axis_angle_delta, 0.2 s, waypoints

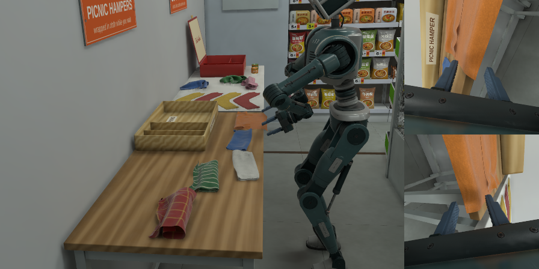R 346 -146 -3, 89 1 -45, 45 0 89, 50. L 345 87 -1, 90 -2 -44, -44 -1 -90, 50. Base. Camera 362 2136 706, 14 -93 -34, -99 -13 -4

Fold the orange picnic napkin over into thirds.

right position: 0.0 0.0 0.2; rotation: -0.53 0.79 -0.30 0.1; gripper: 1.0
left position: 0.0 0.0 0.2; gripper: 1.0
